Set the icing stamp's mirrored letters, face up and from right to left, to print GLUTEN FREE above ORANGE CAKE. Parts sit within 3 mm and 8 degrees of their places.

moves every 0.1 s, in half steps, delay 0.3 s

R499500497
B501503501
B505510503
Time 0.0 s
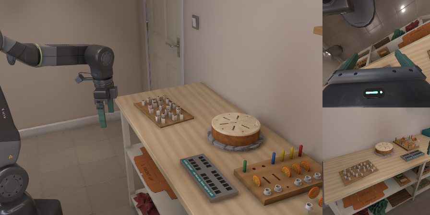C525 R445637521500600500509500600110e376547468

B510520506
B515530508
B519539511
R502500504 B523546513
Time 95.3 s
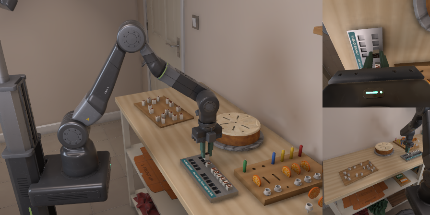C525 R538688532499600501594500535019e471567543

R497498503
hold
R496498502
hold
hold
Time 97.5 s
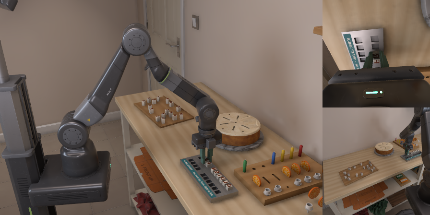C525 R538696532499600501594500535019e475570543

hold
R497500500500500500510
R497500500500500500508
hold
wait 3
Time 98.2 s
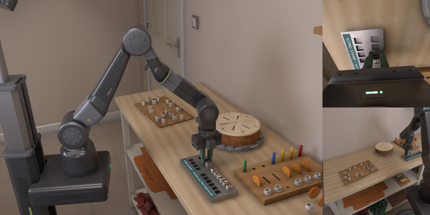C525 R537696532500600501594500535024e475570543

R500492500
R499474502
R497460510
R492460538500498500500
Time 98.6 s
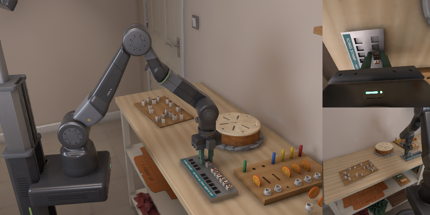C525 R537696532499600501594500535027e475570543

R486468569500496500500
R482478600500494500500
R478482617500490500500
R477486624500490500500
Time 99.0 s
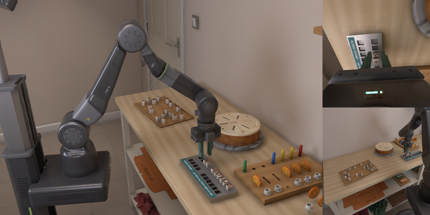C525 R536688540499600501593500537027e469566547

R477488624500490500500
R477490624501490498500
R477492624501488498500
R477494624502488501500
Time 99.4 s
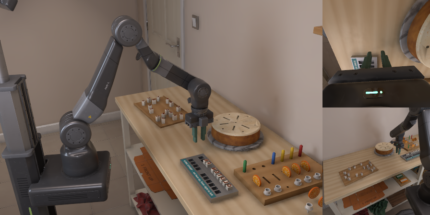C525 R532685566500600500590501543027e464564558

R477498624502490501500
R477498624501490498500
R475498623501488498500
R475500623502488501500
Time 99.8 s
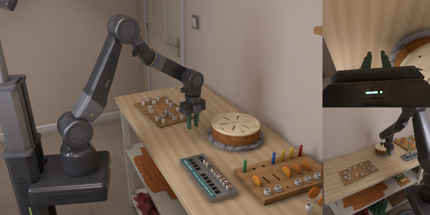C525 R528684593500600500586500550027e461566570

R477502624502490501500
R477502624500490500500
R475502623501490498500
R477506621503490500500
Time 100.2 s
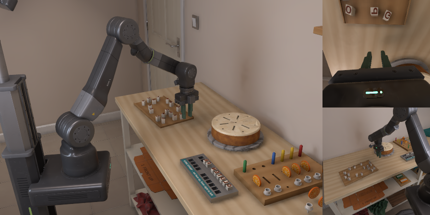C525 R522685623500600500581501558027e458571583

R478508617503490500500
R481510607500490500500
R482510590
R487512565
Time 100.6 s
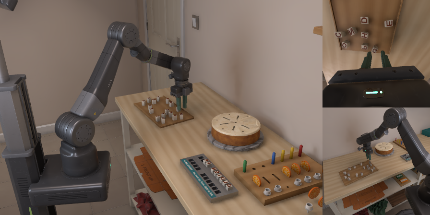C525 R518686647500600500577500563027e457579597

R491512539503498500500
R496506517
R497500503
hold
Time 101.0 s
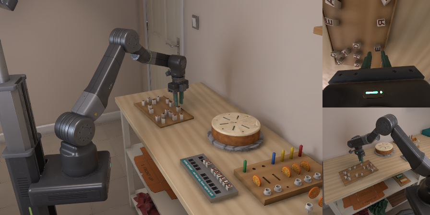C525 R516689662500600499575500566027e456586606

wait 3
R498498496
R500496494
hold
hold
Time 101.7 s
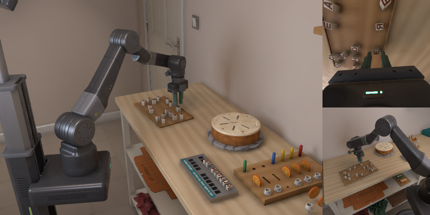C525 R516689663500600500575500566027e456586606

R498500499
hold
R498508499
R497520500
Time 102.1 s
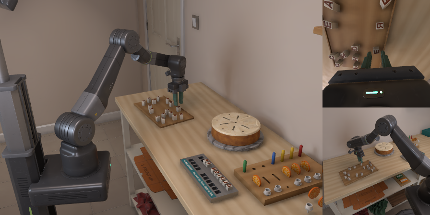C525 R516689662500600500575500566027e457586606

R497526500
R498524499500500500486
R500516497
hold
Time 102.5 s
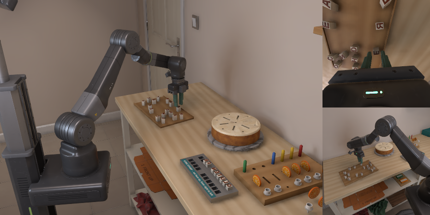C525 R516692662500600500575500566027e457588607

R497500497
R497498497
hold
hold
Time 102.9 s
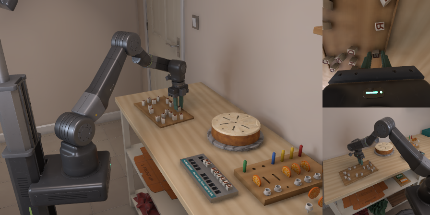C525 R516695662500600500575500566024e458589608

R498498499500500500493
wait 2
R498474499
R500452494
R500444482
R502454463500502500500
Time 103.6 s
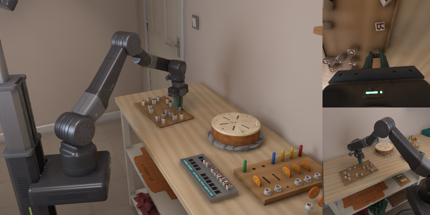C525 R516694662500600500575500566019e457588607

R509466430500504500500
R518474398500506500500
R520480376500510500500
R520484370500512500500
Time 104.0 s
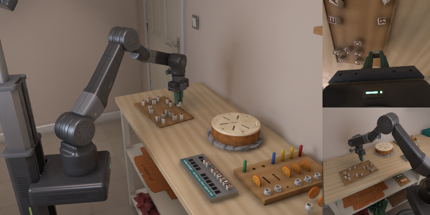C525 R517684655500600500576500565019e456581601

R518488369500512500500
R518492369498512499500
R518494369498512499500
R521494369499510502500
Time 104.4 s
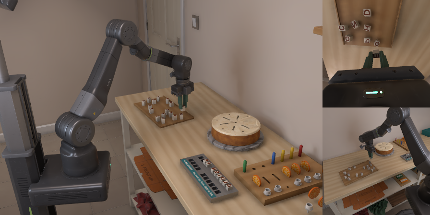C525 R521681628500600501581500559019e457571586

R521496369499510502500
R520500368498512499500
R518500369498512499500
R518502369500512500500
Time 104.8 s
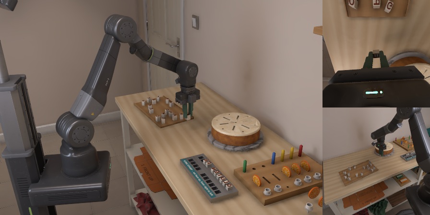C525 R526680600499600501585500552019e458565572

R520504371500512500500
R521506369500512500500
R520508371498510499500
R519512375497510500500
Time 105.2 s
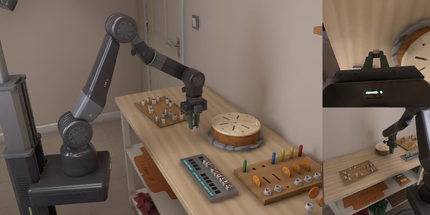C525 R530681572500600501590500544019e460563560

R516516391497508500500
R514518412500506500500
R506520443
R503520469498502499500
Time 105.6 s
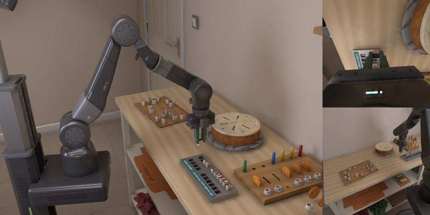C525 R534684546499600501593500537019e465564549

R502512488
R500504497
hold
hold
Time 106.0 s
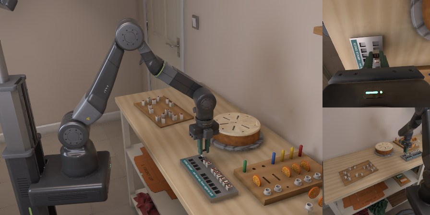C525 R536688537500600500594500535019e469566545

hold
hold
R497498503
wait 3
R499502502
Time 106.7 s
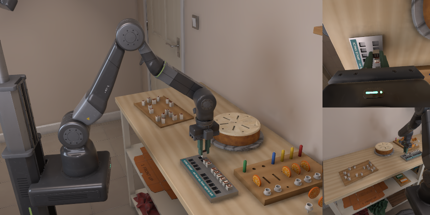C525 R536688538500600500594500535019e469566546

R498506499
R498510499
R498510499
R497510500
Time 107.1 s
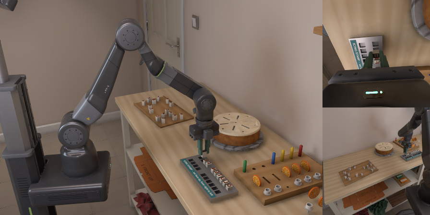C525 R536689538500600500594500535019e469566546

R497510500
R498510499
R500510500
R499510502
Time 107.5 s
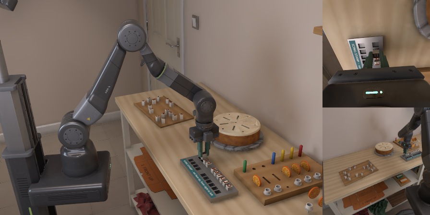C525 R536691538500600500594500535019e471567546

R497510500
R497510500
R497514500
R500512500
